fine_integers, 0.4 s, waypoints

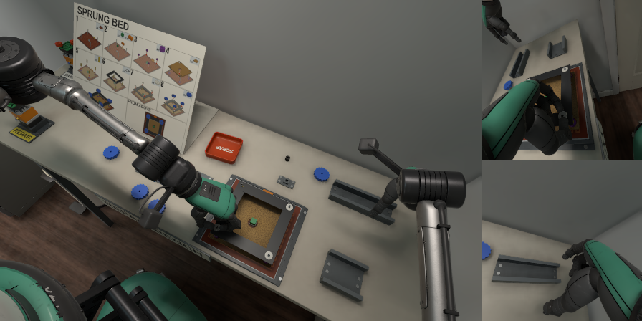R 666 -316 107, 0 0 -100, 98 -19 0, 58, tips 15 -3 124, 15 97 125, 6 44 74, -10 40 66, -22 39 60. L 383 -66 51, -12 -9 -99, -56 83 -1, 3, tips 18 -33 107, 19 -58 109, 7 -44 65, -10 -42 57, -22 -41 52. Base. Camera 257 -211 603, 45 34 -83, 65 -76 4
66644,-31635,10685,-24181,-20031,-4,5847,1484,-333,12449,1514,9678,12526,610,4350,7397,-976,4015,6601,-2158,3924,5958,38322,-6646,5099,8780,-28694,854,339,1838,-3273,10666,1854,-5818,10871,653,-4405,6482,-985,-4229,5696,-2169,-4133,5211,0,0,0

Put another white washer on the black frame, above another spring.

66636,-31609,10696,-24182,-20033,-10,5825,1494,-281,12453,1519,9674,12529,611,4351,7407,-976,4016,6610,-2126,3957,5897,38475,-6598,4577,8793,-28617,392,0,1761,-3525,10481,1891,-5370,10613,651,-4406,6472,-1000,-4162,5749,-2118,-4085,5265,0,-7,-1
